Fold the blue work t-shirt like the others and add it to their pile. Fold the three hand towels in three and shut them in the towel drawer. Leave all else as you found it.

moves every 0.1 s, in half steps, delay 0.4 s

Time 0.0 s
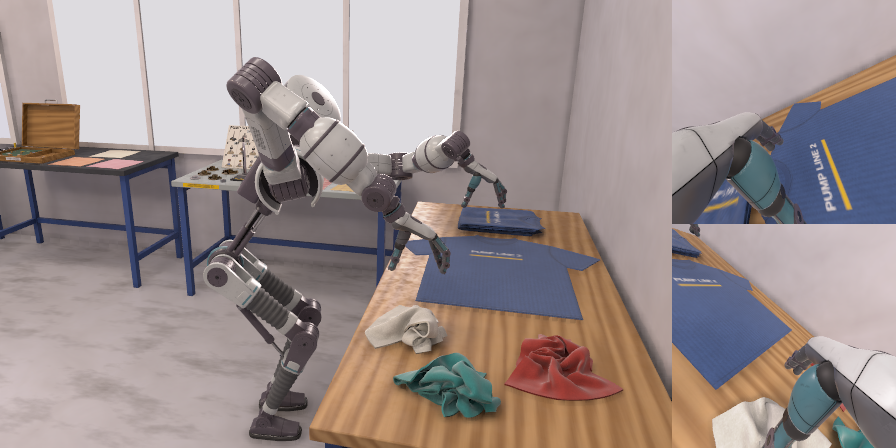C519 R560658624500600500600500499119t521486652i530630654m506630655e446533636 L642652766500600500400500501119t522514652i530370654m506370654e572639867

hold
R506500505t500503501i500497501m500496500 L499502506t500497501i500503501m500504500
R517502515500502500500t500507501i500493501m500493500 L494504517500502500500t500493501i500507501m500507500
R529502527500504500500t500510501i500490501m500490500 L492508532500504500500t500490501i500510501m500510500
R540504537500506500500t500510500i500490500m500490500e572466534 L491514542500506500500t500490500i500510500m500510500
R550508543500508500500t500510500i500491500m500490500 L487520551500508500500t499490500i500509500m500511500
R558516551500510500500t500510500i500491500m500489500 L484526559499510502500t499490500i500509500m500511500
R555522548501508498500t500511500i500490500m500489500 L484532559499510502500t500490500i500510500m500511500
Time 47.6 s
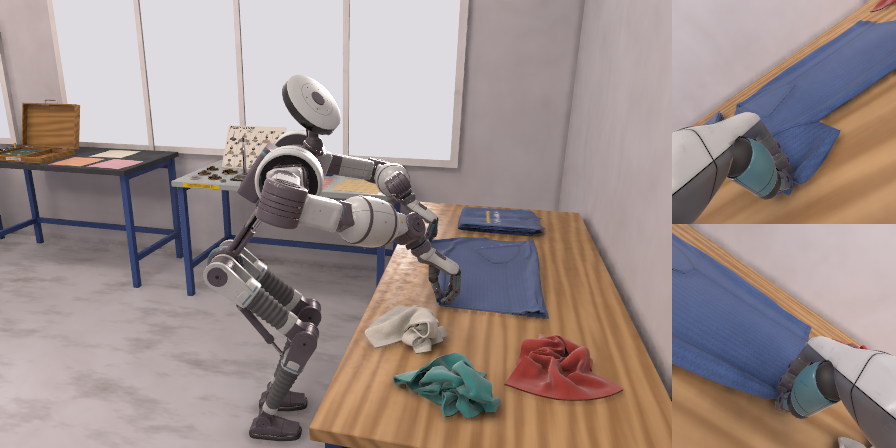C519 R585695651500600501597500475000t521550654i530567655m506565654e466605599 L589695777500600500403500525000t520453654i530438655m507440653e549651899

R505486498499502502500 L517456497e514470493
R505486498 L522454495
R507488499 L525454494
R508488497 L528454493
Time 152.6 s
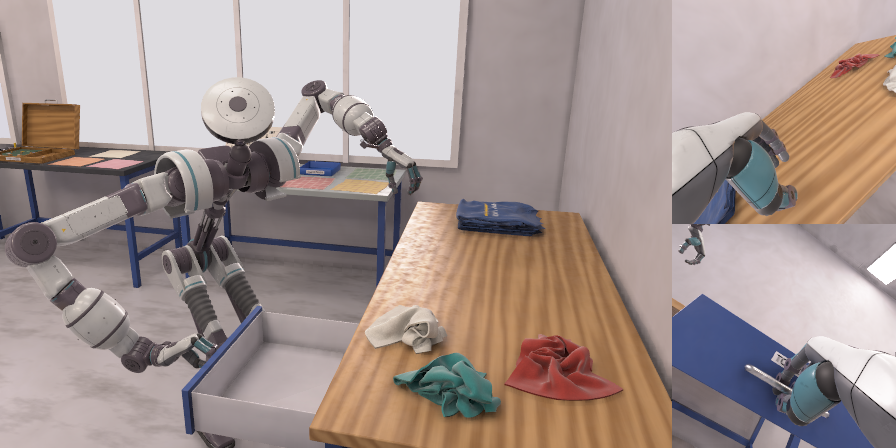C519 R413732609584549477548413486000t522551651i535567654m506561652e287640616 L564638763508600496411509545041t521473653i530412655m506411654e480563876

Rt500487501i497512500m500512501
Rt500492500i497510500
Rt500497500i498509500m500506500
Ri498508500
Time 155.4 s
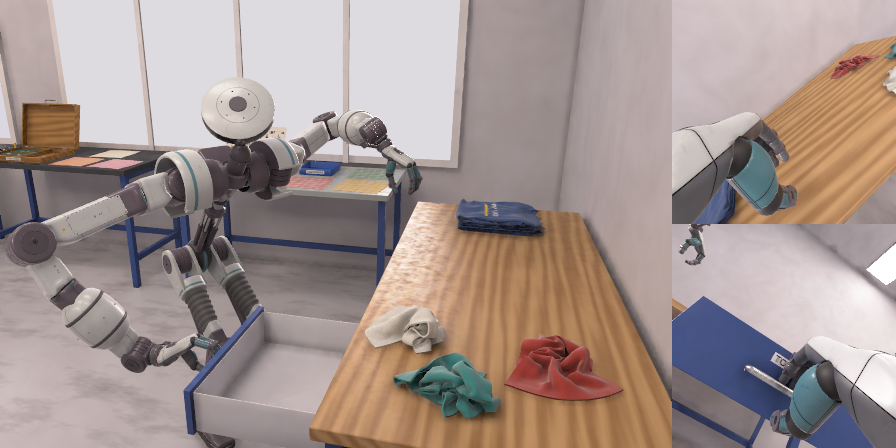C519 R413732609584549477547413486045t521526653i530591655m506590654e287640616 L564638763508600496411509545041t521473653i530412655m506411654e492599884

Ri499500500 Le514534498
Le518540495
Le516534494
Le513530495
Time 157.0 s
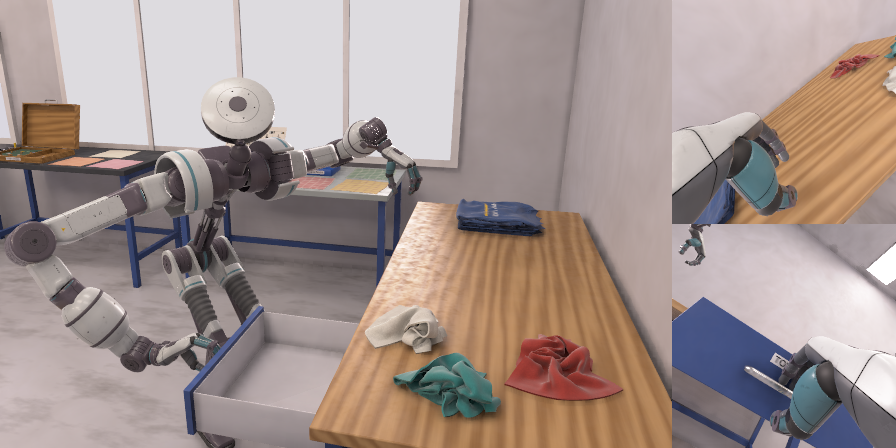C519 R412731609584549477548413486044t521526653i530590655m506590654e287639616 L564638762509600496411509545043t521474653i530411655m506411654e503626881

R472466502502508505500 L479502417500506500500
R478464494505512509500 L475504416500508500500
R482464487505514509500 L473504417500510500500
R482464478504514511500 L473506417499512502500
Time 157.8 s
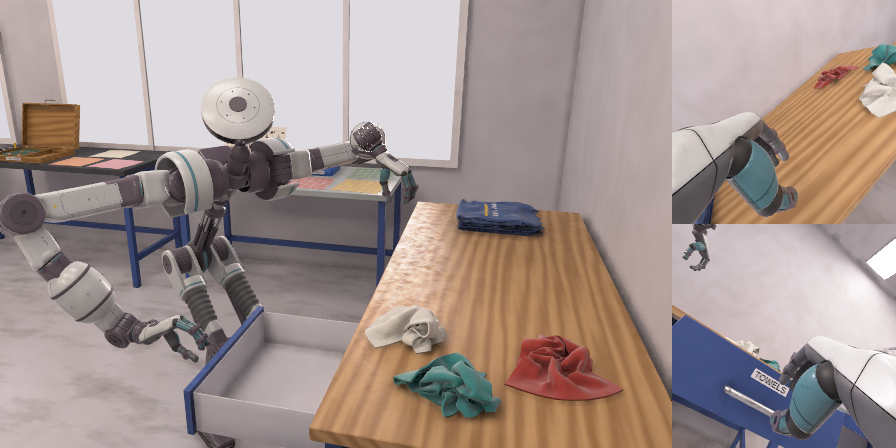C519 R398717609576557470553418478044t521526653i530590654m506590654e280616622 L554639731508600496415509552045t521474653i530410655m506410654e531618859

R487464463504514511500 L467510420498510499500
R488464464504514511500 L466510422500510500500
R491464467506514511500e490454526 L466510422499510502500e541474422
R493462468506512511500e488454530 L465510424499510502500
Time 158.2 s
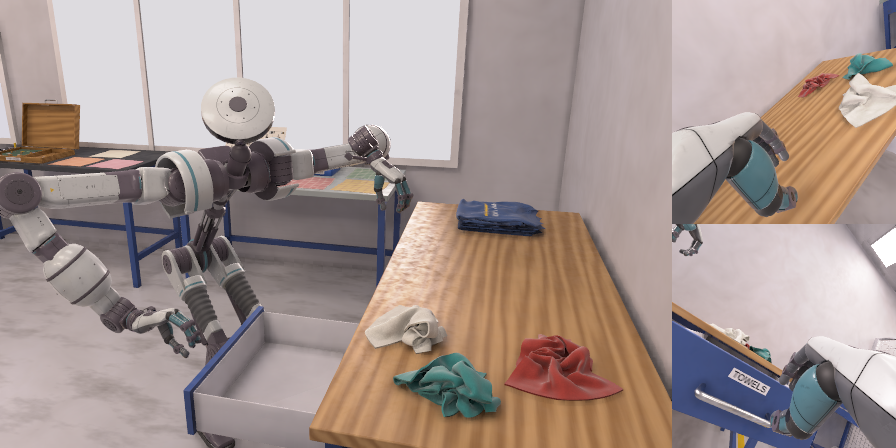C519 R395711603568564465556423469044t521526653i530590654m506590654e278607625 L548641715507600496418509557045t521474653i530410655m506410654e541616846

R495462469507508512500 L463506428500510500500
R497462468510504516500 L459510428502508501500
R500460467510502516500 L454510428501506503500
R499460464510500516500 L449508430499508502500e525486408
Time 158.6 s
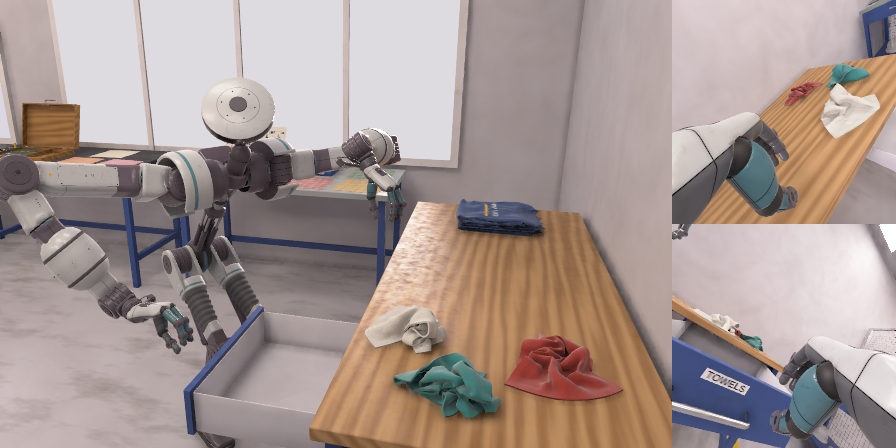C519 R392703595559571461559430460044t521526653i530590654m506590654e276596630 L541643697507600495423508563045t521474653i530410655m506410654e552613828

R500460462511500514500 L443508433500508500500e520482406
R502460463511502514500 L439508436500506500500
R504462464510502516500 L438508435501508503500
R505462467510502516500 L438510435501508503500
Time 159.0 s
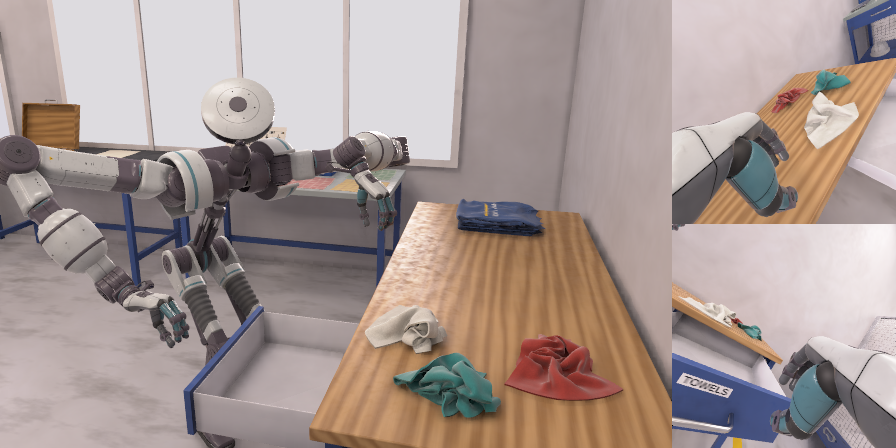C519 R391695588549580465565440454044t521526653i530590654m506590654e275584636 L531645682505600496427507568045t521474653i530410655m506410654e559611808

R507460470511502514500 L437510437500506500500e503488400
R509462471511500514500 L435510441500508500500e497488403
R510462474510500516500 L432510442501508503500e493490406
R510464478510502516500 L432510442501506503500
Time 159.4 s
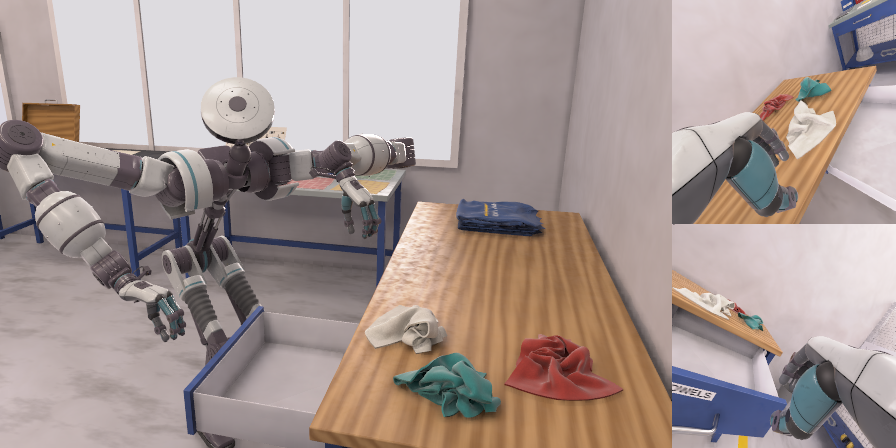C519 R391687580538588472571452448044t521526653i530590654m506590654e276575640 L517647667504600497431505572045t521474653i530410655m506410654e563608786

R513466486508500515500 L435512445501508503500
R516466490507494514500 L435512445499508502500
R514468493507486512500 L434514447499506502500e477496412
R513470495507478512500 L432514448502506501500
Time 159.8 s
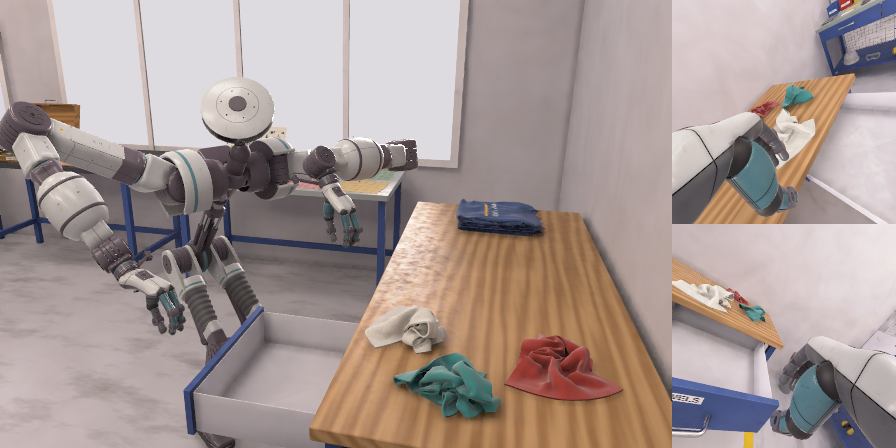C519 R393678574526595481576468443044t521526653i530590654m506590654e287558639 L501650653503600498435504575045t521474653i530410655m506410654e561606758

R513470495506474511500 L429514449502506501500
R517470497506474511500e486522491 L429516449499508502500
R521472499506474511500 L432520453499508502500
R523472502506474511500 L433520455499506502500e463504423
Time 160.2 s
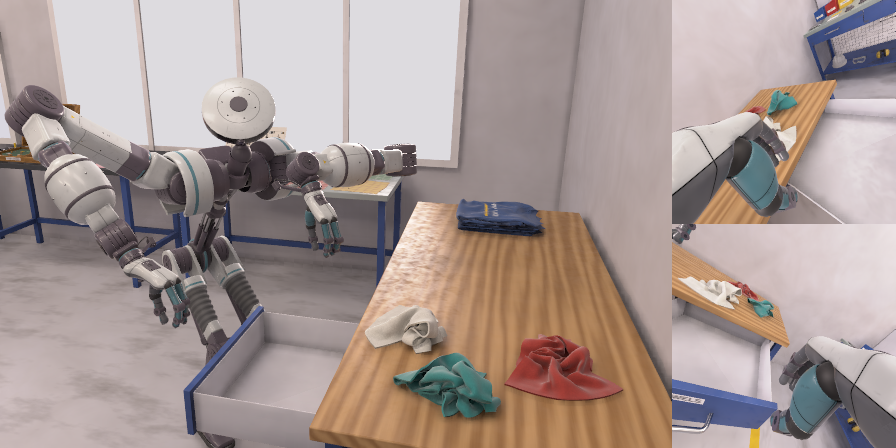C519 R396672573517598488584480450044t521526653i530590654m506590654e292552640 L486653641502600499438502579045t521474653i530410655m506410654e557605739

R521474503506474511500 L431520459502506501500e463500428
R517478506504476511500 L436516463502506501500
R515482505505482509500 L444514469499504502500e466498446
R514484507504484506500 L456512477499504502500e470486460
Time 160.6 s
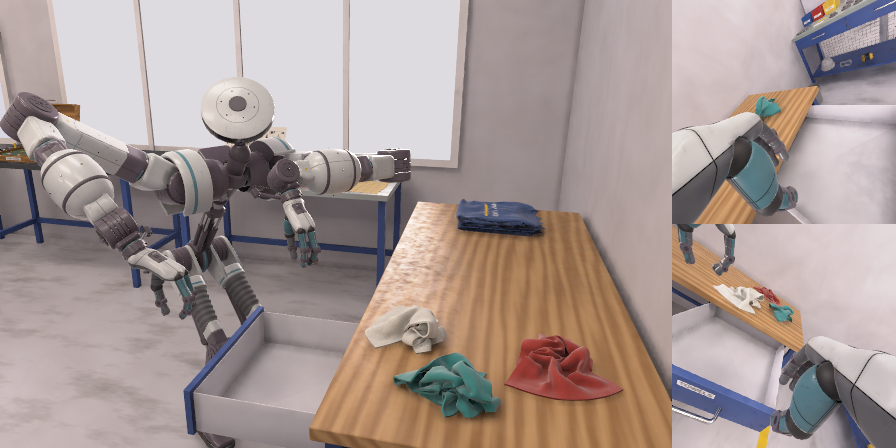C519 R400665573509599495594490467044t521526653i530590654m506590654e290557637 L471657631501600499443501582045t521474653i530410655m506410654e549607721

R513486506502488505500 L466508482e477490469
R511490505503492504500 L474506485e482496476
R507496503503494504500 L484506492499502502500
L493502497
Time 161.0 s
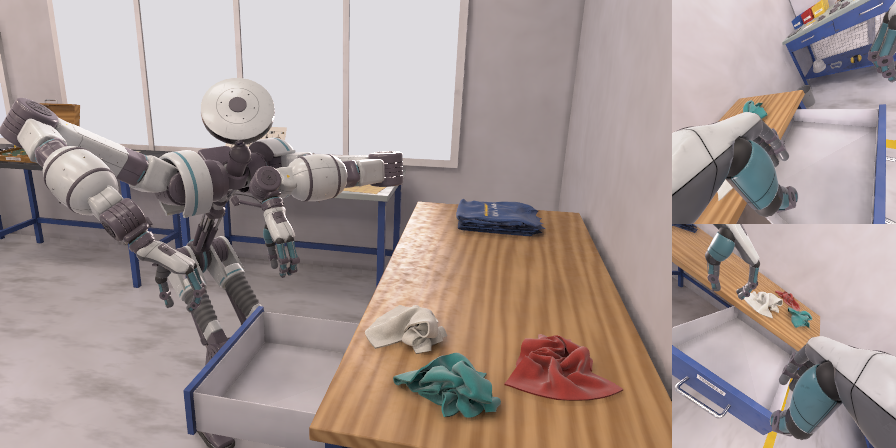C519 R403661574502600499598498482044t521526653i530590654m506590654e291560634 L458660624501600501446500584045t521474653i530410655m506410654e541606708

hold
hold
hold
R500500500 B502501503
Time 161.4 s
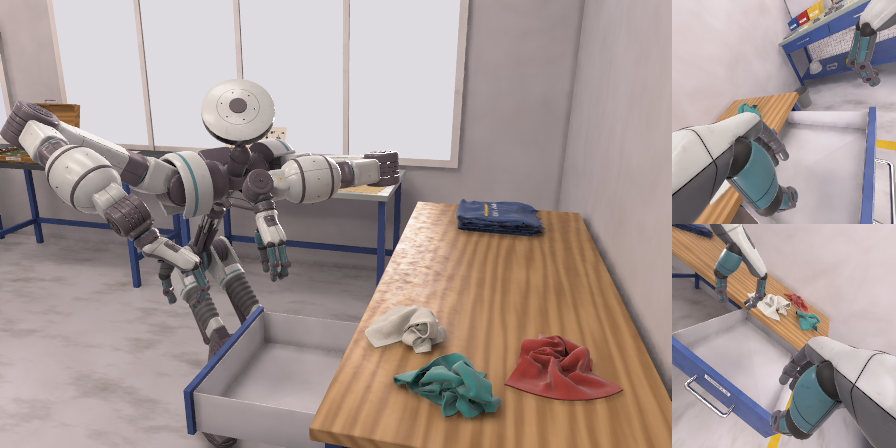C519 R404660575499600500599501487044t521526653i530590654m506590654e293560632 L454661622500600500447500585045t521474653i530410655m506410654e539605705

B511505513
B523512529
B534519544
B543525556
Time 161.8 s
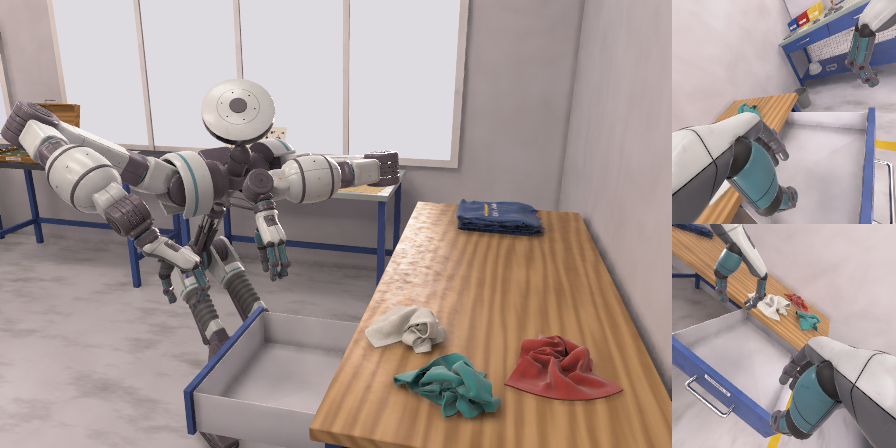C519 R405660575500600500599500487044t521526653i530590654m506590654e293560632 L454661622500600500446500584045t521474653i530410655m506410654e539605706

B550529564
B552530567
L499498502500500500500 B550529565
B546527560
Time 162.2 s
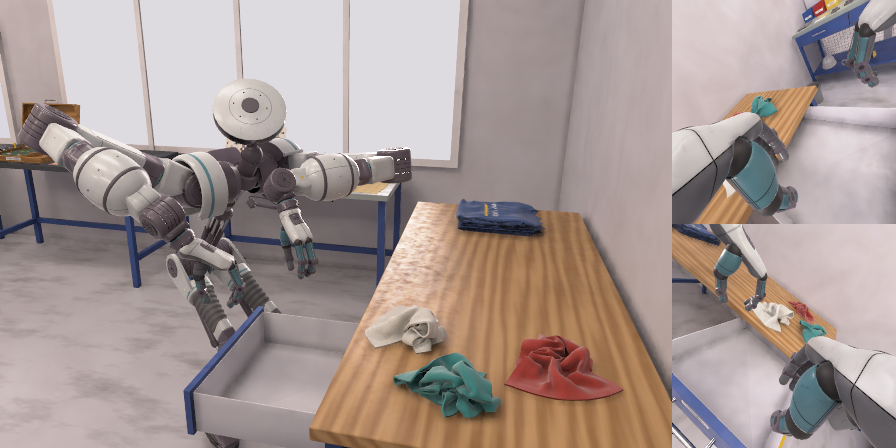C519 R434660574500600500600500497044t521526653i530590654m506590654e312560622 L478661625501600500438500579045t521474653i530410655m506410654e552605714

L495498502 B539522551
B529516538
B517510523
hold
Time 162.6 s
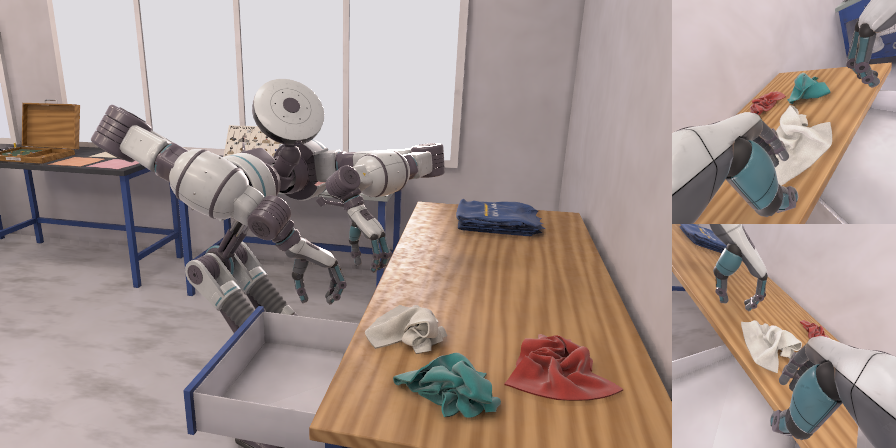C519 R502660581499600500598501519044t521526653i530590654m506590654e378560601 L534661641500600500422500563045t521474653i530410655m506410654e588605748

hold
hold
hold
hold
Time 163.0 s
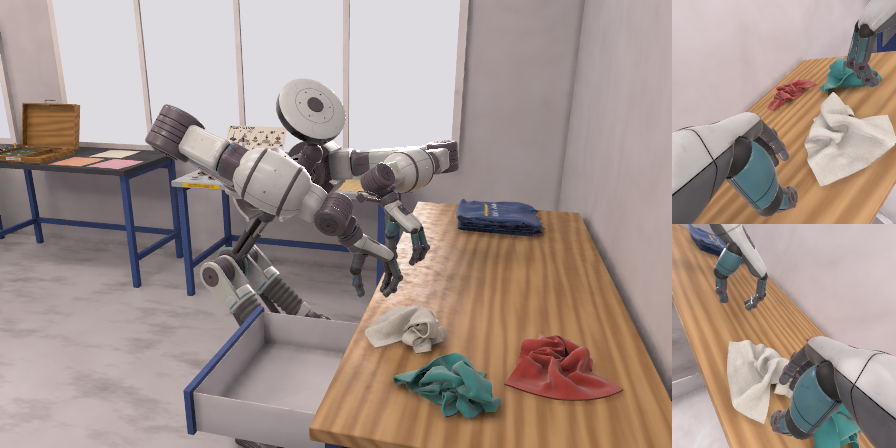C519 R526660589499600500596501527044t521526653i530590654m506590654e400560597 L553661651499600500418499557045t521474653i530410655m506410654e598605761

hold
hold
hold
hold
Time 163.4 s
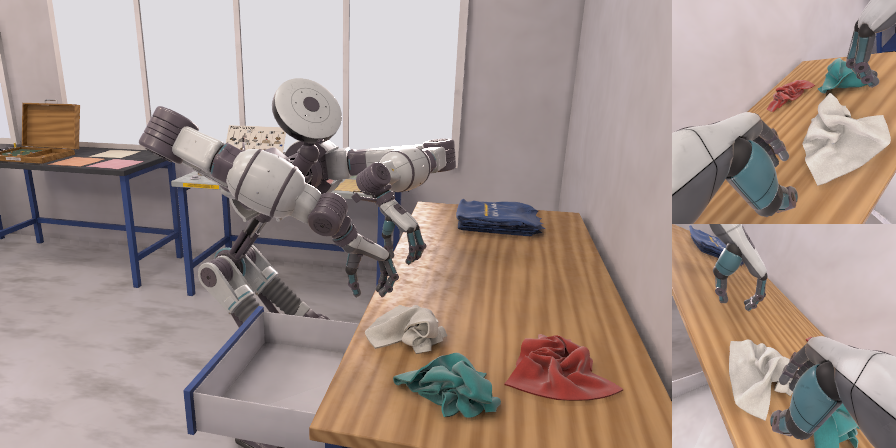C519 R523660588500600500597500526044t521526653i530590654m506590654e398560597 L551661650500600500418500557045t521474653i530410655m506410654e597605760

hold
hold
R502500501
R505500503502500496500
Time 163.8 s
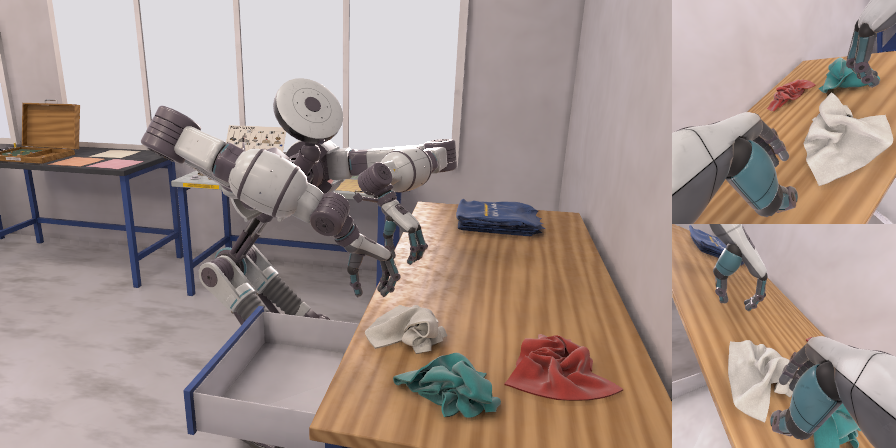C519 R524660588500600500596500526044t521526653i530590654m506590654e399560597 L551661650500600500418500557045t521474653i530410655m506410654e597605760

R508498506503500493500e495510496
R512498508506500492500e495510496
R518498508508502488500e494514493
R524498509508502484500e492522489
